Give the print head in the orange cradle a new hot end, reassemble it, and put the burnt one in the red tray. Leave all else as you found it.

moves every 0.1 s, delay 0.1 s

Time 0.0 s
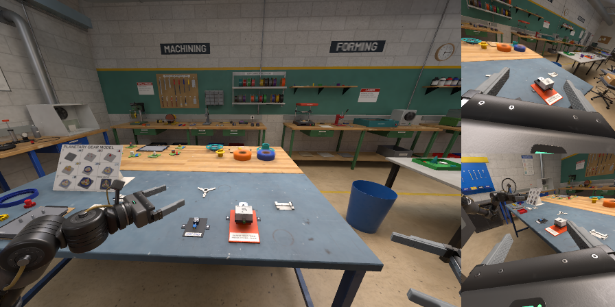C520 R584576305416507554553488584110e650607215 L453577361566507575575500434110e372617286 E514520

hold
B505500505
B518500518
L499501502 B533501535
R500502507 B545502548
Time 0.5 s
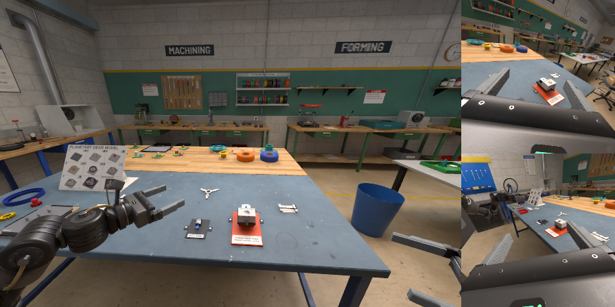C520 R584575305416507554553487584110e650608213 L453576361566506575575501434110e372617288 E514520

B550502552
R498501503 B548502549
B539502541
B525501526
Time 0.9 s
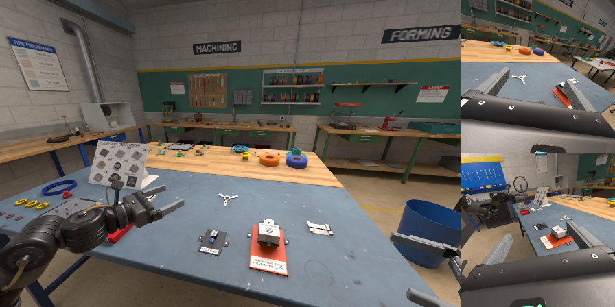C520 R584576305416507554553488584110e649607209 L453577361566507575575500434110e372617284 E514520

R500498495
L501497495
hold
hold
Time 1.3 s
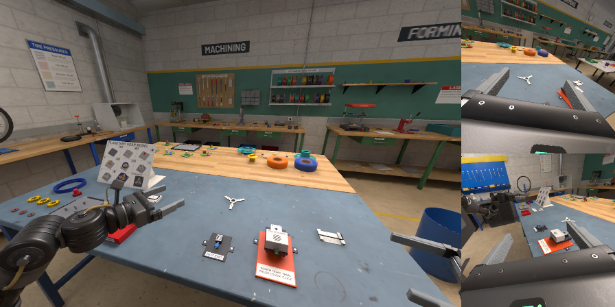C520 R584576305416507554553488584110e650607216 L453576361566507575575500434110e371617286 E514520

R500501503
L500502503
L500500500
hold
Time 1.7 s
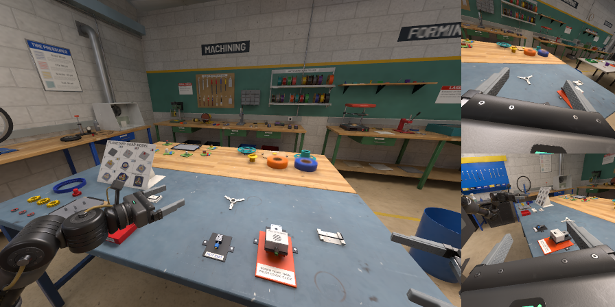C520 R584576304416507554553488584110e650607215 L453577361566507575575500434110e372617285 E514520

hold
hold
hold
E494512
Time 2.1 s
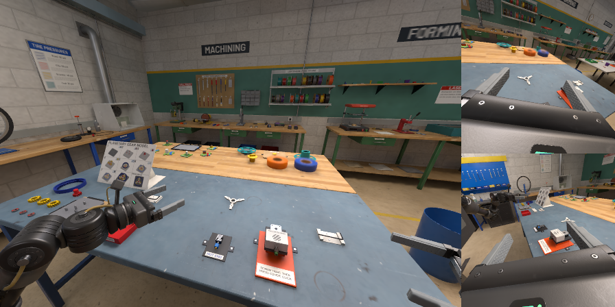C520 R584576305416507554553488584110e650607215 L453577361566507575575500434110e372617286 E514520

E482538
E468569
E458590
E458591
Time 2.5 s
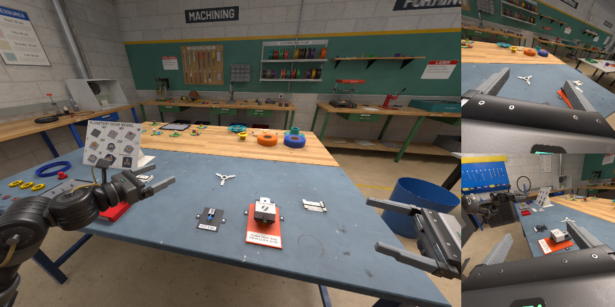C530 R577572312412507546545488588110e651603229 L442573357559507580580500441110e367613275 E509531

E468569
hold
hold
hold
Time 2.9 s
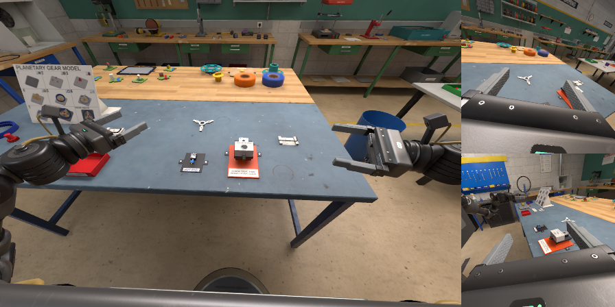C547 R566566324406507534533488593110e649598250 L425567351548507587587500452110e362607260 E502547

hold
hold
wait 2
R496504505498503499500
R490510511496508498500
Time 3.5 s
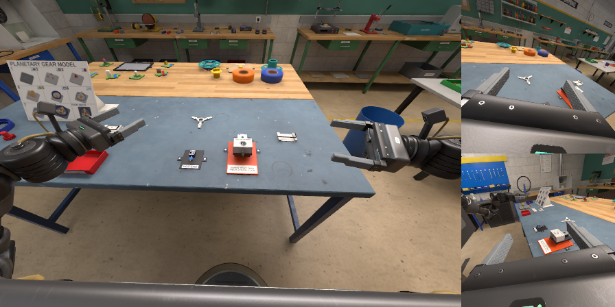C547 R565566324406507534533488594110e649597251 L425567350548507588588500452110e362607259 E501548

R482518519493514497500
R476525526490519496500
R472531531487522495500
R471533532486524494500
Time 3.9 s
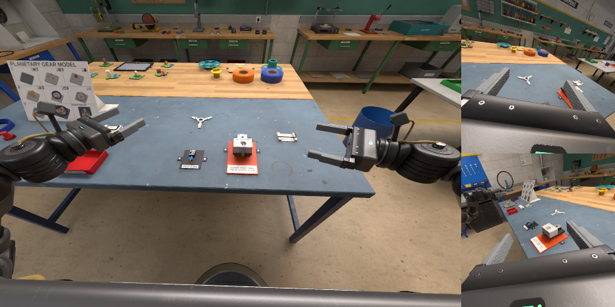C547 R557574333416517552552497585110e647599257 L425567350548507588588500452110e362607259 E501548

R470532531486524493500
R470529529487524493500
R475521523489520495500
R479514516492515496500
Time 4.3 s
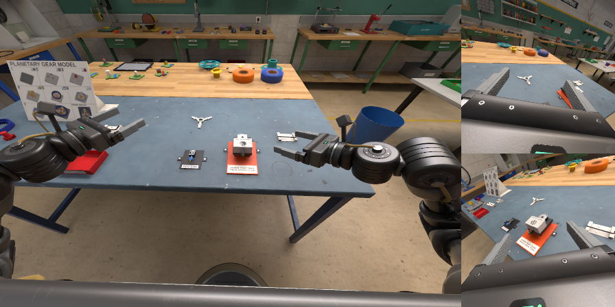C547 R545587345439535571577506564110e637600279 L425567350548507588588500452110e362607259 E501548

R482511512493512496500
R482510511493512496500e475454554
R482508510494511497500e479432550
R482507508494510497500e478417546
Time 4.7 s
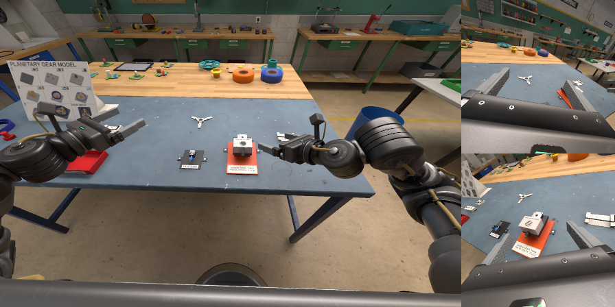C547 R537592350454544577587507548110e624588302 L425567350548507588588500452110e362607259 E501548

R484507507494509497500e471412539
R486506507494509497500e462411532
R487506506493509497497e453418525
R480506508492512496500e430416522
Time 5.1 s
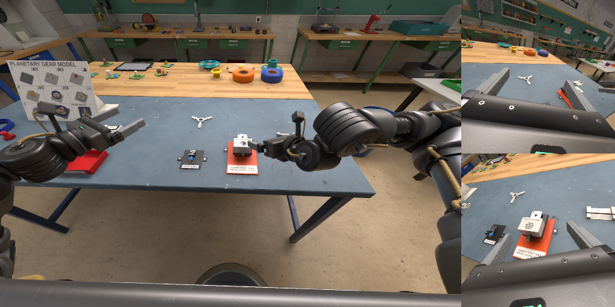C547 R530594354466551579593507536110e613554318 L425567350548507588588500452110e362607259 E501548

R470507510490516495500e404419517
R464508513488520494500e397434507
R466514515488521494500e410460499
R474519516489518495500e430480495
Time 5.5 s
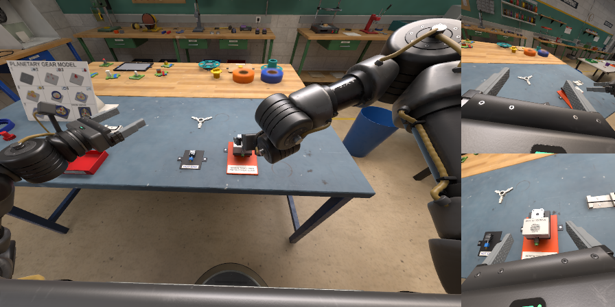C547 R518597358487564576599504513107e579523324 L425567350548507588588500452110e363607259 E501548

R488520515492512497500e458492496
R498516512496506498500e480497498
R502509506e493499499
hold
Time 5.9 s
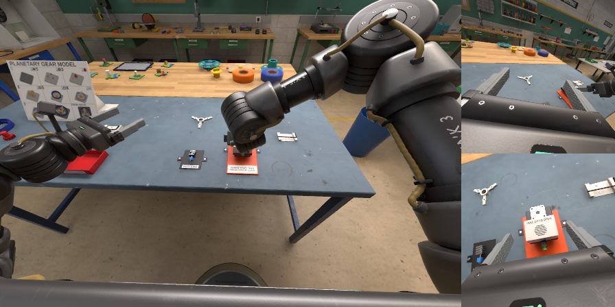C547 R513604364502571571600500497107e558518323 L425567350548507588588500452110e362607259 E501548

hold
hold
hold
R501507503500500501497e498500500
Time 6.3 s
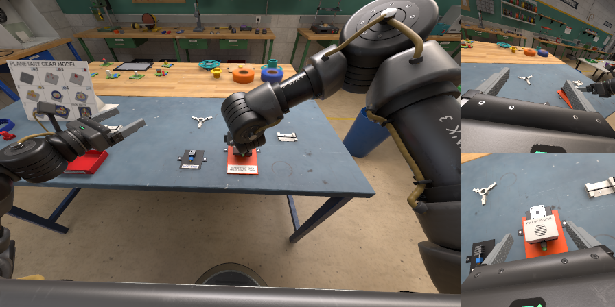C547 R513604364502571571600500497107e558518323 L425567350548507588588500452110e362607259 E501548

R501514507500500500492e494501500
R501522512500500500500e496511504
R501527515499500500495e501521508
R502526514e503522508
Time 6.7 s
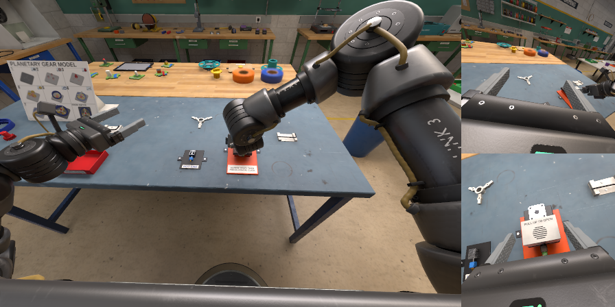C547 R513611368502571571600500497098e557520323 L425567350548507588588500452110e362607259 E501548

R502519510500500500487e502516505
R501510505
hold
R499500500
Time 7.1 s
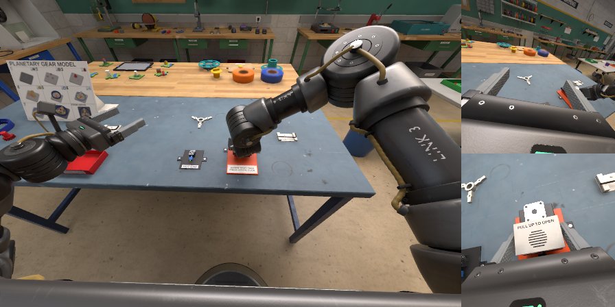C547 R514618371502571570600500497085e557527325 L425567350548507588588500452110e362607259 E501548

R500500500500500501460
R500500500500500501460
R499500500500500501490
R499500500500500501490
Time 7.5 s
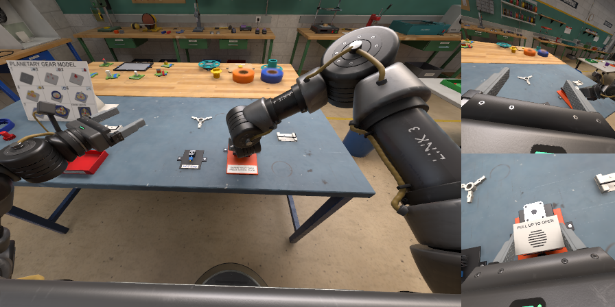C547 R514618371502571570600500497077e557527326 L425567350548507588588500452110e362607259 E501548

R499500500500500501490
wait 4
R499496500
R499493500
R499487500
R499485500
R500483500
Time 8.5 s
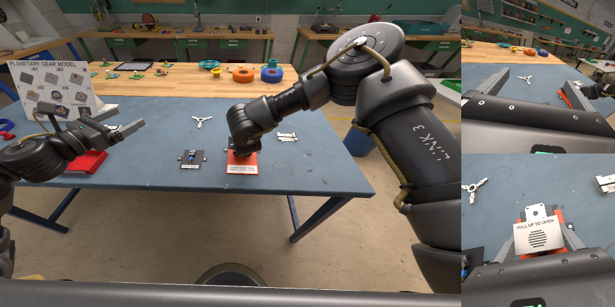C547 R514615371502571570600501497077e558525325 L425567350548507588588500452110e362606259 E501548

R501481500
R501480500
R502481499
R511483497
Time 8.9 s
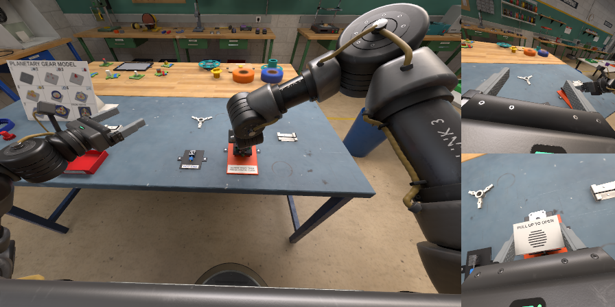C547 R514608371501571570600501497077e560520323 L425567350548507588588500452110e362607259 E501548

R522487495e521485495
R538492491e533487495
R550497488e544491494
R555501487e551496493
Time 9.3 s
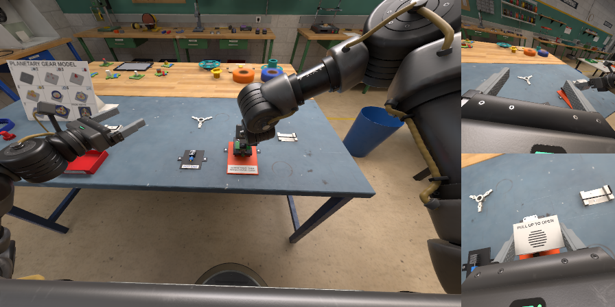C547 R522603369502571570600501497077e568514321 L425567350548507588588500452110e362607259 E501548

R555506487e552502493
R549518488499500499500e546512496
R541531489e539526501
R529541492e532544507
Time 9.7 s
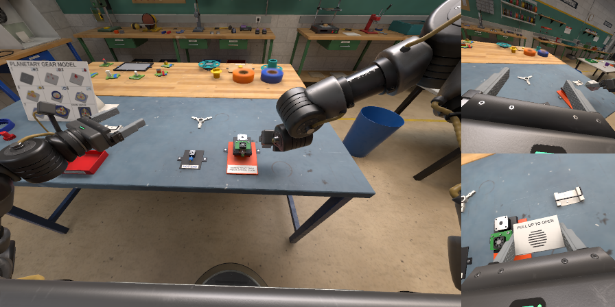C547 R544605364501571570600500497077e588515319 L425567350548507588588500452110e362607259 E501548

R518543496
R511536498
R506524498
R503511498
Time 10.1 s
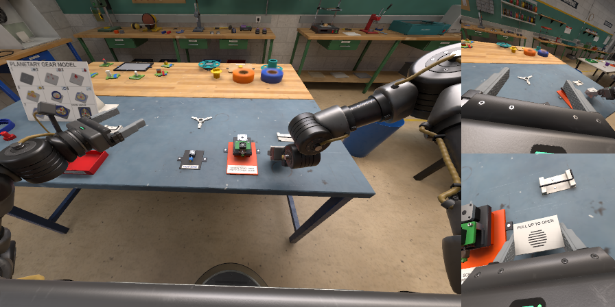C547 R553622362502572570600500497077e598532322 L425567350548507588588500452110e362607259 E501548

hold
hold
R500500500
hold
R500502500
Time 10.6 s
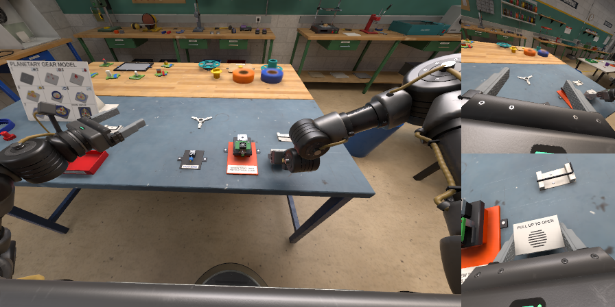C547 R554625362502571570600500497077e600534322 L425567350548507588588500452110e362607259 E501548

R500504500
R500507500
R500508501501500500500
R500506501
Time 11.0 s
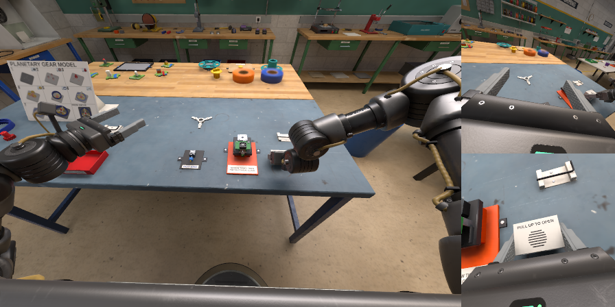C547 R554627362502571570600500497077e600536322 L425567350548507588588500452110e362607259 E501548

R500503500e503508500
R500502499500500500520e505508499
Re504505499
hold
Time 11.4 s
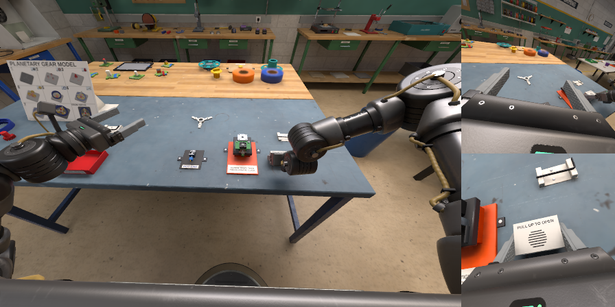C547 R554628362502571571600500497077e601539323 L425567350548507588588500452110e362607259 E501548

hold
hold
hold
hold
hold
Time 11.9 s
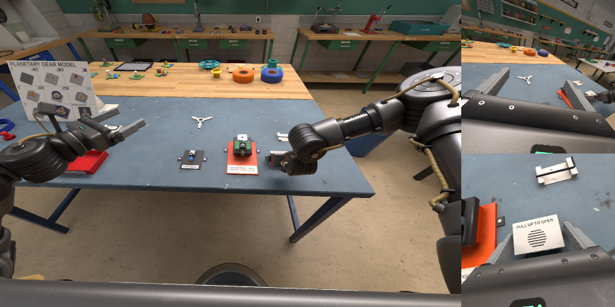C547 R554629362502571570600500497097e601540322 L425567350548507588588500452110e362607259 E501548

R500492497 L508502501500503500490
R500484494500499500497 L517505502500507500479
R501473493500495500500 L531509504500512499500
R504469495500491500500 L540511505501516499480
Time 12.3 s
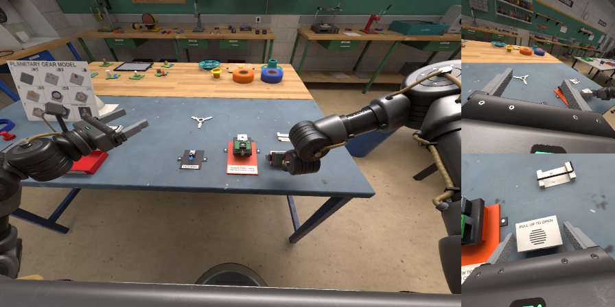C547 R554624360501571570600500499097e601537322 L429568351553507584584500446092e364608260 E501548

R508478503500485501500 L543511505501517499500
R511493513500481501500 L541510504501515499500
R513501520500479501500e563527460 L539511504500515499490
R514502525500475501482 L544513505500517499500
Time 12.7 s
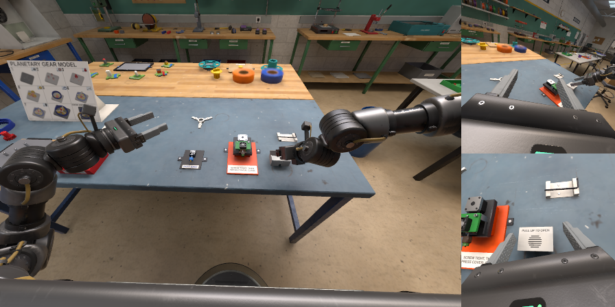C547 R557617363486571569598500520094e620536312 L446573353571505570570500429072e371614269 E501548

R515501529501470501474 L548515506500520499489
R517502530502467502500 L553516506501522499500
R519502530502466502491 L554516506501522499490e535505533
R520503529501466502500 L555516505501522499500e537502535
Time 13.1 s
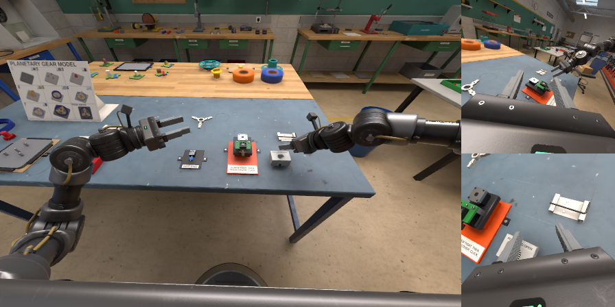C547 R563618374459571557581501558062e637545299 L467579356588503547547499412051e382617281 E501548

R520503529501467501491 L553517505500522499490
R518503527501468501500 L551517505500522499500
R518502526501468501492 L551516505500521499489
R518503523500470501500 L547514503500517499500
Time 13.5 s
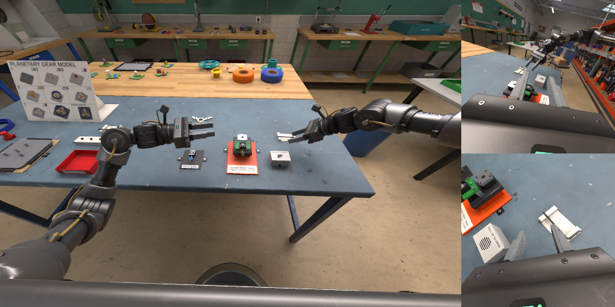C547 R571619386436569533546501589044e634547302 L489586358599501517517500401031e397616295 E501548

R517502522501473501500 L542512501500513499490
R513500517501479501500 L533509499501509499500
R509499512501484500500 L524506498501505500500
R506499506500491500500 L514503498500502500500
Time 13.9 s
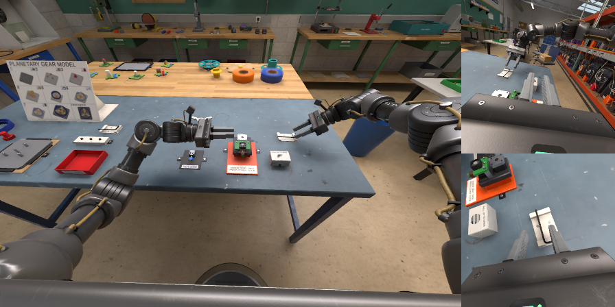C547 R577620394427568509512500599042e614551317 L505590358600500499499500400017e409612306 E501548

R503499502500496500497
R501500500
hold
L500500500
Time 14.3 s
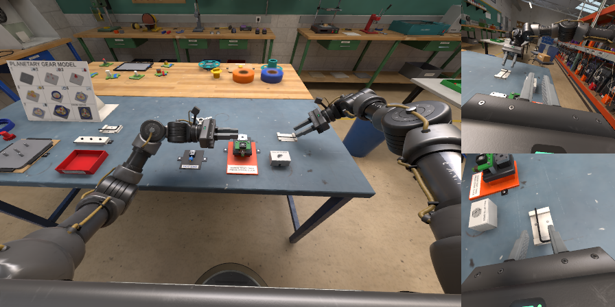C547 R578620395427568504506500600039e606556321 L508591358600500498498500400017e411611307 E501548

hold
hold
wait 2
R498503500500500500494
R495507500500500500480
